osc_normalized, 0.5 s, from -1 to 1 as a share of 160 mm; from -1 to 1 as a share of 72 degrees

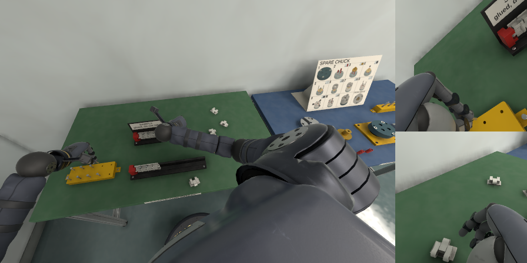R 572 -259 43, 58 -1 -82, -1 -100 0, 29, tips 15 17 124, 15 77 126, 6 43 74, -10 40 66, -22 39 59. L 589 129 91, 4 3 -100, -87 50 -2, 0, tips 16 -38 125, 23 -46 124, 7 -53 126, -10 -41 59, -21 -41 53. Base. Head -39 54. Camera 107 -46 650, 46 -37 -81, -63 -78 0

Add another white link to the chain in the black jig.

[0.011, 0.001, -0.033, 0.000, -0.007, -0.025, 0.43, -0.001, 0.017, 0.000, 0.000, -0.015, 0.000, 0.000, 0.000, 0.000, 0.000, 0.000, 0.000, 0.000, 0.000, 0.000, 0.000, 0.000, 0.000, 0.000, 0.000, 0.000, 1.00, 0.006, -0.003, 0.002, 0.000, 0.000, 0.000, 0.000, 0.000, 0.000, 0.000, 0.000, 0.000, 0.000, 0.000, 0.000, 0.000, 0.000, 0.000, 0.000, 0.000]
